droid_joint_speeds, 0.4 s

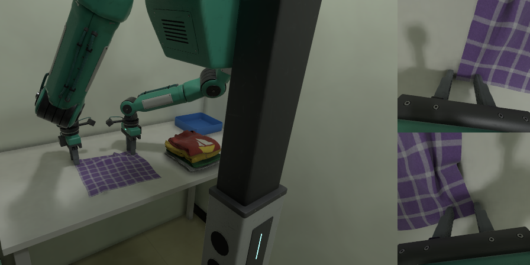R joints 32 2 -57 50 30 -70 -43, 556 -26 13, 0 0 -100, 99 -10 0, 38. L joints 28 13 -37 52 31 -70 -76, 595 209 14, 0 -6 -100, -100 9 0, 38. Torso joints 920. Base. Camera -474 533 603, 67 -63 -38, -66 -75 9

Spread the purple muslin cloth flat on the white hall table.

[0.02, 0.01, 0.02, -0.04, 0.02, 0.01, -0.05, 0.66, 0.02, 0.01, 0.01, -0.03, 0.01, 0.01, -0.03, 0.65, 0.000, 0.000, 0.000, 0.000]
